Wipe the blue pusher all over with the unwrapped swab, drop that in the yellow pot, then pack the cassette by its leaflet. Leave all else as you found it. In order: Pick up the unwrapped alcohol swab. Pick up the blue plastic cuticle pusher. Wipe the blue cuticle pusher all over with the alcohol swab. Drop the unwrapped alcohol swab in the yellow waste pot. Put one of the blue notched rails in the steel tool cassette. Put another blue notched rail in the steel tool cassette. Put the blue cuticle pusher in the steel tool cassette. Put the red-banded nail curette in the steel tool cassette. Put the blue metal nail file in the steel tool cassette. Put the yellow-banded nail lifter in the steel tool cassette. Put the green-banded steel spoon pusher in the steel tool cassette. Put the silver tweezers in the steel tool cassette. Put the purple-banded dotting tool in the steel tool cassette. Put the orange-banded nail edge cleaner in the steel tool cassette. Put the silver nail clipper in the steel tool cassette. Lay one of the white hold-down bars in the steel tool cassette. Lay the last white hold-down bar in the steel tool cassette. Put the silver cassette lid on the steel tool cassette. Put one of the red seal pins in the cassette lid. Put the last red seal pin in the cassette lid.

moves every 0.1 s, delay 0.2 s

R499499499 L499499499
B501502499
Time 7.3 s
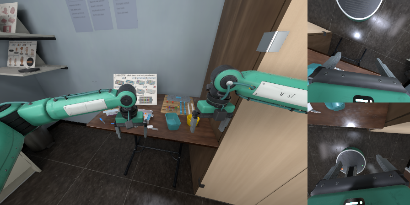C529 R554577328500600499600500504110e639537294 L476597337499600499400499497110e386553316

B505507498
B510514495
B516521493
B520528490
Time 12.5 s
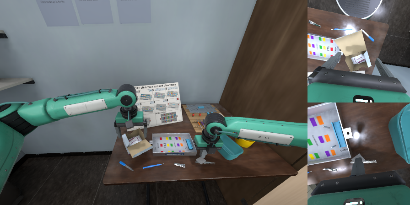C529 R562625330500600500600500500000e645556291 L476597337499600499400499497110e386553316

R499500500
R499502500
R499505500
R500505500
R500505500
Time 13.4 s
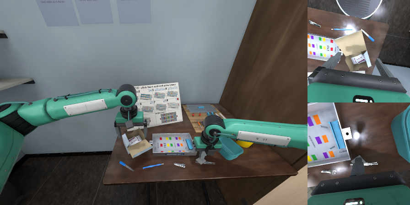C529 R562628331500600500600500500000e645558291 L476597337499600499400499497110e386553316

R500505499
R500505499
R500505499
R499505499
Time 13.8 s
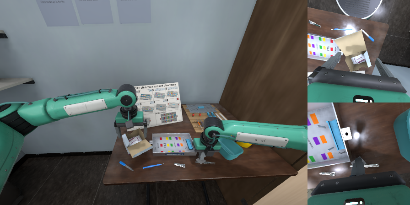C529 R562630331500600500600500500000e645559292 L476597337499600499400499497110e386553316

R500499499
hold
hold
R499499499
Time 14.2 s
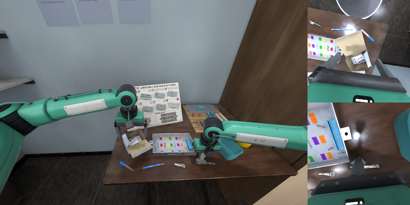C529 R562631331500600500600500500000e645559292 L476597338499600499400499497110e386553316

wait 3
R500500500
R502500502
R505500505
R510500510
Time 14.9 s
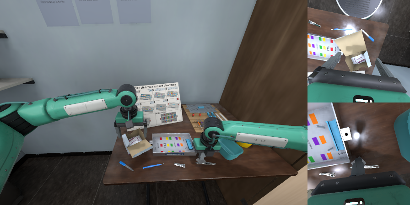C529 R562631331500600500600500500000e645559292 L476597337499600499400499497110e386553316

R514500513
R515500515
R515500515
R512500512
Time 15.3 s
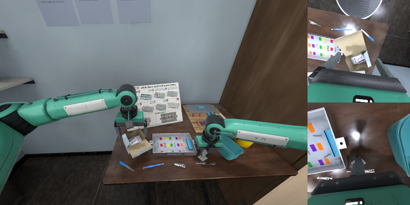C529 R567631336500600500600500500000e646559290 L476597338499600499400499497110e386553316

R508500508
R504500503
hold
hold
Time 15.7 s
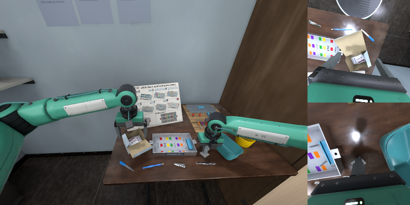C529 R571631340500600500600500500000e647560289 L476597338499600499400499497110e386553316

hold
R499494499500498500540
R499488498500495500540
R499487497500487500540
R498491496500480499540
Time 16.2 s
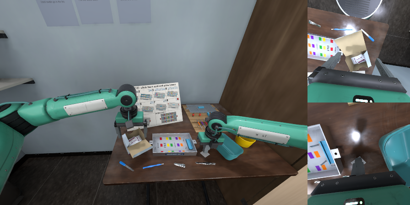C529 R571629340500600500600500502000e647559288 L476597337499600499400499497110e386553316

R498493495500476499540e498495502
R498493495500475500500
R498494496500480500500
R499496497500486500500
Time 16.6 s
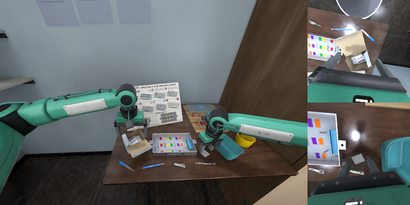C529 R571626339500600500596500527050e647557288 L476596337499600499400499497110e386552316

R499497498500493500500
hold
R499499499500500499500
hold
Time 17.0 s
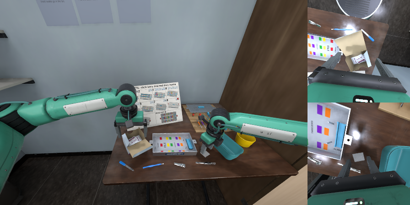C529 R570624338500600500588500548050e648557287 L476596337499600499400499497110e386552316

R500499499500500500500
hold
hold
R499500499500500500495
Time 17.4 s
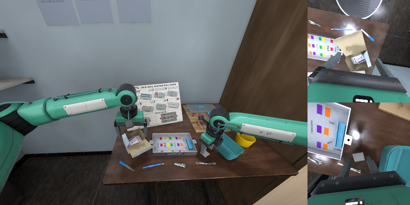C529 R571624338500600500588500548050e648557287 L476596337499600499400499497110e386552316

R499502499
R499504499
R500505499
R500505499500501500500
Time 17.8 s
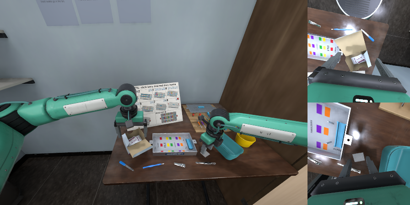C529 R570625338500600500588500548045e648557287 L476596337499600499400499497110e386552316

R500504499
R499504499
R499505499
R499505499
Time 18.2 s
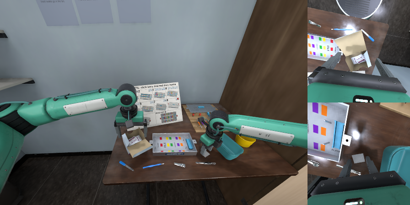C529 R571627338500600500588500547045e648558287 L476596337499600499400499497110e386552316

R499505499
R499505499
R500504499
R500504499
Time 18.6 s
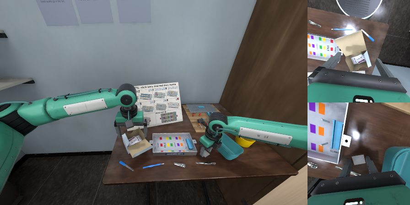C529 R570630338500600500588500547045e647559288 L476596337499600499400499497110e386552316

R500505499
R500499499
hold
hold
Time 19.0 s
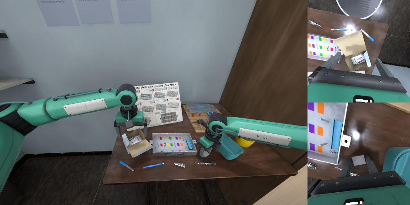C529 R571631338500600500588500547045e648559288 L476596338499600499400499497110e386552317

hold
hold
hold
hold
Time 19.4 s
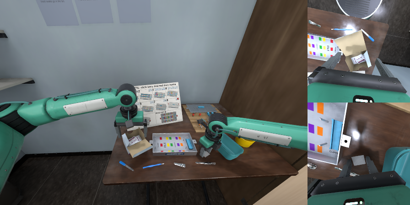C529 R571630338500600500588500547045e647559288 L476596337499600499400499497110e386552316

R499500499501500500488
hold
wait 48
R500500500500500499490
hold
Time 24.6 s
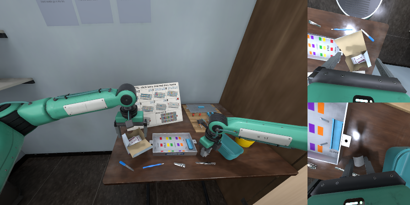C529 R570630338500600500588500547033e648559288 L476596338499600499400499497110e386552316

hold
hold
R500500499500500500492
hold
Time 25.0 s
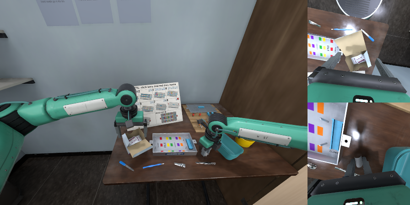C529 R570630338500600500588500547023e647559288 L476596338499600499400499497110e386552316

hold
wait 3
L503499497500506500460
L507499495500513500460
L512499492500521500460
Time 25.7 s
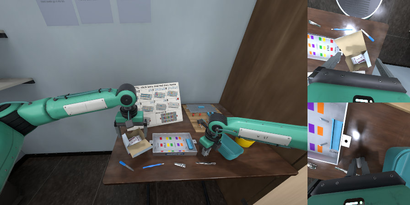C529 R570630338500600500588500547015e648559288 L476596338499600499400499497110e386552316

L515499490500527500469
L518499488500532500500
L520499487501534500500
L520499487501535500500
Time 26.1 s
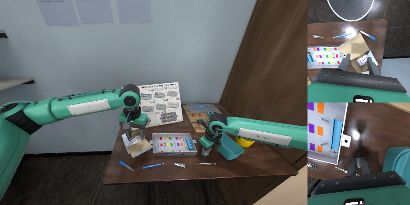C529 R571630338500600500588500547015e648559288 L480596335499600499402499520054e390553319

L520499487500535500500
L520499487500535500500e517501508
L520499487500535499500e517499507
L520499487500535499500e518501507
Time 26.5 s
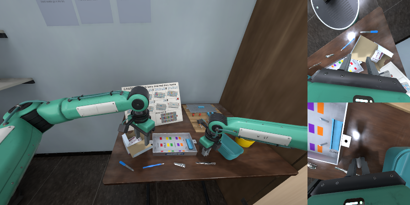C529 R570630338500600500588500547015e647559288 L489596330499600500428499570047e397554322

L519499487500535500500e521506508
L519500487500535500500e519505507
L518501488500535500500
L516504489500535500500
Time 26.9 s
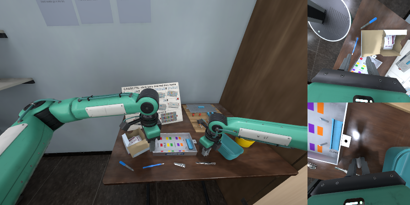C529 R570630338500600500588500547015e647559288 L497596325500600500466500594047e405555326

L513508491500533499500
L510525492500521499500
L508540494501509500500
L504549495
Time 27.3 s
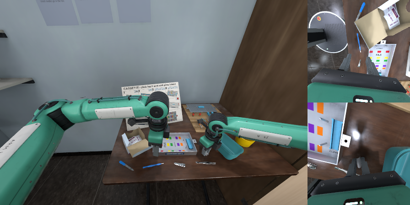C529 R570630338500600500588500547015e647559288 L505597320500600499523501597047e413557328

L500548498
L498539499
L498527499
L499513499
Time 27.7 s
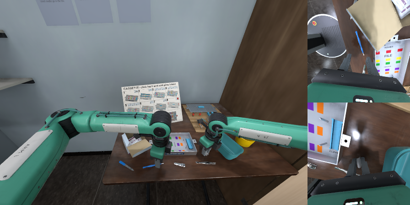C529 R570630338500600500588500547015e647559288 L507614318500600500531500595047e414568328

L499503499
hold
hold
hold
hold
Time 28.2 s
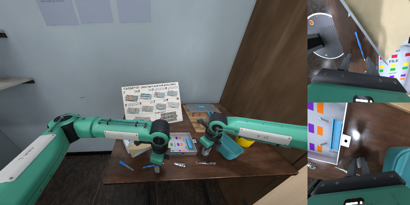C529 R570630338500600500588500547015e647559288 L507624318500600500531500595047e414572328

hold
L499498499
hold
L499499499
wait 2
L499501499
L498503499
L498504500
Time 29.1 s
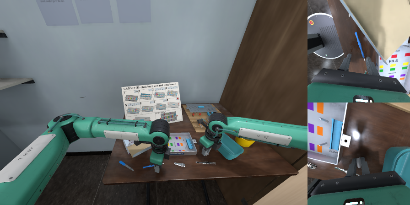C529 R570630338500600500588500547015e647559288 L506624318500600500531500595047e414572328

L498505500
L498505500
L498505500
L498505500
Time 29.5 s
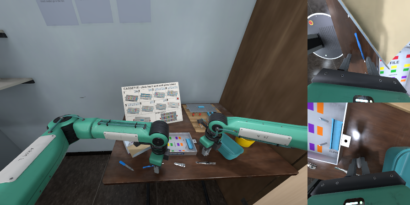C529 R570630338500600500588500547015e647559288 L506626318500600500531500595047e413573328

L499505499
L500505499
L500505499
L499505499
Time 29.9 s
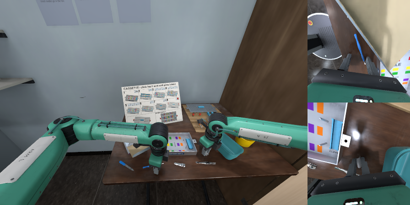C529 R570630338500600500588500547015e647559288 L506628319500600500531500595047e413575327

L499505499e499499500
L499505500
R499499499 L499499499e500502500
Le500506499
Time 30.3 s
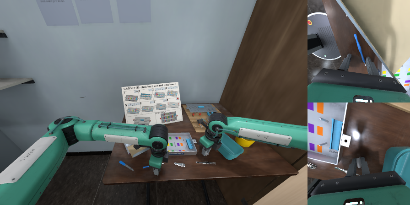C529 R570630338500600500588500547015e647559288 L506630319500600500531500595047e413575327

hold
hold
hold
hold
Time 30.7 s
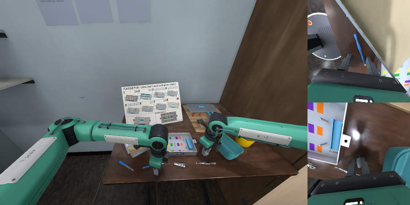C529 R570630338500600500588500547015e647559288 L505630319500600500531500595047e413576327

hold
L499499500500500500482
hold
hold
hold
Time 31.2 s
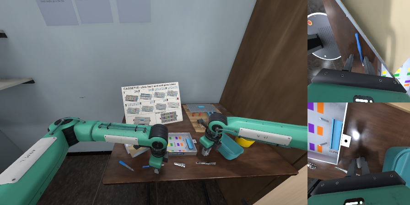C529 R570630338500600500588500547015e647559288 L505630319500600500531500595029e412576327

L500499499500500500482
hold
hold
hold
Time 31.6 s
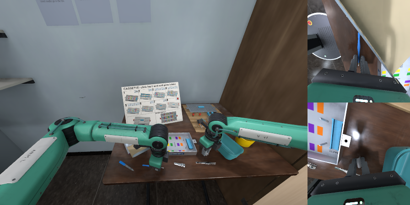C529 R570630338500600500588500547015e647559288 L506630319500600500531500595011e413576327

L499499499500500500489
hold
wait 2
L499489499
L500478496
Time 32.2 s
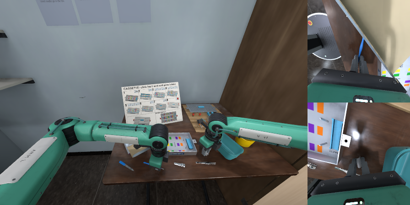C529 R570630338500600500588500547015e647559288 L505630319500600500531500595006e413576327

L503472487
R500497499 L506472478
R500488499 L506465477
R499478499500500501500 L502457481500501499500
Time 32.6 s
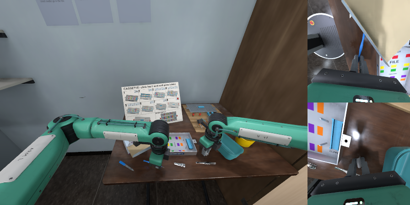C529 R570630338500600500588500547015e647559288 L506623316500600500531500595006e414572328

R498469499500502503500 L497454490503506496500
R497463499499504506500 L493456499506512492500
R494452499499506511500 L491465506509519487500
R489443499498507515500 L491474509512525484500
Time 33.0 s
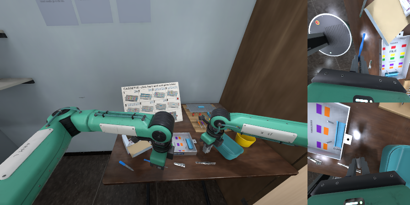C529 R570622338498600500589502546015e648557286 L507606309502600502534498594006e416564329

R474443497497509518500e502488494 L491478509514527483500e456509484
R457450496496510520500e496489506 L491478509514527482500e454512482
R443461495495509519500e489491518 L491478508514528482500
R435471495494508519500e483493526 L491478508514528482500
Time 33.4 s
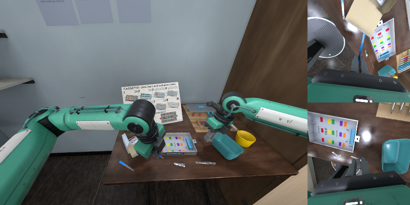C529 R565600338478597498591521536015e650553282 L504593313526596513560474576006e401563325

R431476495494508518500e481495529 L490478507514528482500
R431476494494508518500e480496529 L490478505514527482500
R431476494494508519500e478497529 L491480504513525484500
R432476494494508518500e477498529 L493483503511521486500
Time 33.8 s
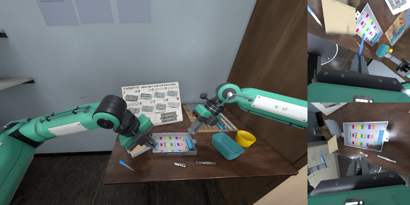C529 R540586336452588496585548522015e645549290 L501584316556582513573444539006e383571314

R438478495495508517500e476499527 L495487502508516490500
R446481496496506515500e479499523 L496492501505510493500
R461486496497504511500 L499495500502505497500
R475491497498503507500 L500498499
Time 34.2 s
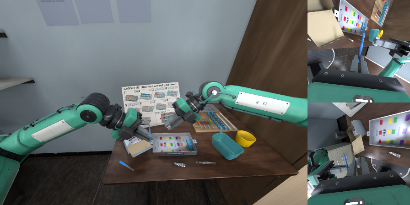C529 R512576334432573496572568508015e636547302 L498577318574567504566425507006e373580306

R488496498499502504500
R496498499
R499499499
hold
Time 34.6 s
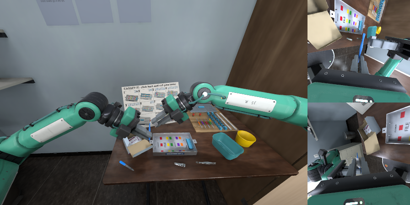C529 R500572333424565497565576502015e630547307 L498576318576564502564423503006e373581305

hold
hold
R501500499
L501500498
hold
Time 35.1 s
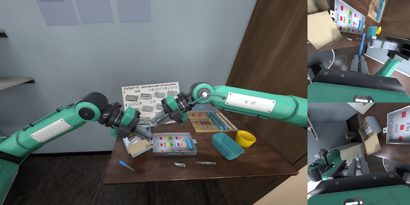C529 R500572333423564497564577502015e630547308 L498576318576565502564424503006e373581305

hold
hold
R496502493
R492504487501499500500
R490506485
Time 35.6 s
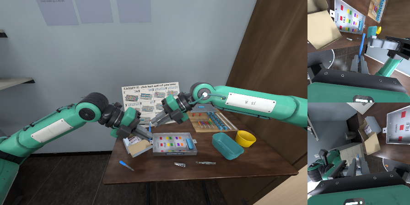C529 R500572333423564497564577502015e630547307 L498576318576565502564424503006e373581305

R490507488
R491507493
R493505497
R496502499
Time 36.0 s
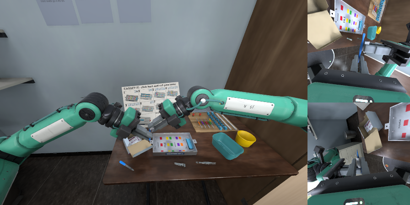C529 R497575328424564497564577503015e629547309 L498576318576565502564424503006e373581305

R499500499 L500499499
hold
R500499499500500500497
R500499499500500500496
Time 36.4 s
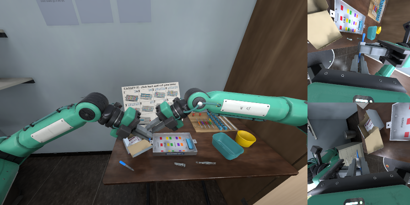C529 R495577328423564497564577503015e627547310 L498576318576564502564424503006e373581305

hold
R500500499500500500497
hold
R500499499
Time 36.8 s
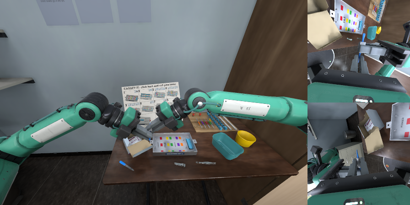C529 R495577328423564497564577503008e627547310 L498576318576564502564424503006e373581305

hold
hold
R500499499501500500497
R500499499501500501500 L500499499500500499508
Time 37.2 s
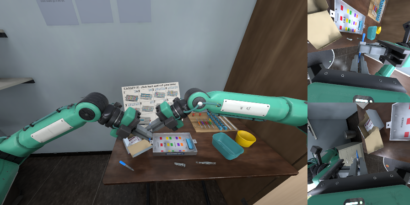C529 R495577328423564497564577503007e627547310 L498576318576564502564424503006e373581305

R500499499500500506500 L500499499501500494500
R500499499500501512500 L500499499501500488500
R499498499499501517500 L500499499501500483500
R499497498499500520500e516536489 L500499499501500480500
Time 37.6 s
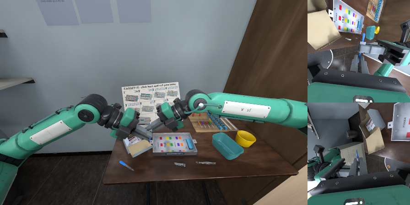C529 R495576328421562497562579503006e628548310 L498576318578562502562422502007e372582304

R499497498499499523500 L500500499501500478508
R499497498499499524500 L500500499502500477500
R499497499499500523500 L501501500502500477508
R499497499499500522500 L501501500501500478508
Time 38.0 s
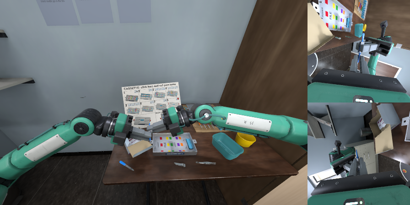C529 R494576328406534496534594502006e634563305 L498575318594534502534406501009e367596294

R499497499499500519500 L501501499501500482500
R500498499499500515500 L500500499501500486500
R500498502499500509500 L500500499500500492500
R500498504 L500500499500500497508
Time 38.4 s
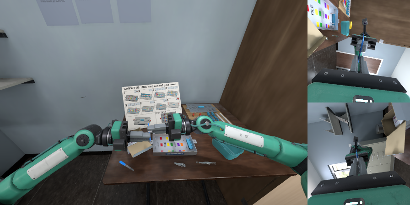C529 R494575328400505496505600501006e635586300 L498575318600505503505400500007e367612282

R499498507
R499498509 L501501497500501500500
R500499511e496501504 L501501497
R500499511500501501508e496500504
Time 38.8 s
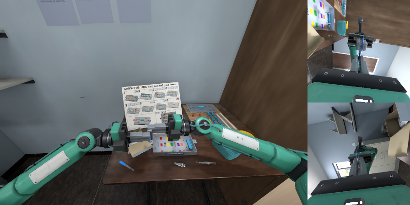C529 R494575329400500496500600501006e634594299 L498575319600500504500400499006e368616279

R500498510e497501503
R500499506e497502502
R500499500e498501501
R500499495
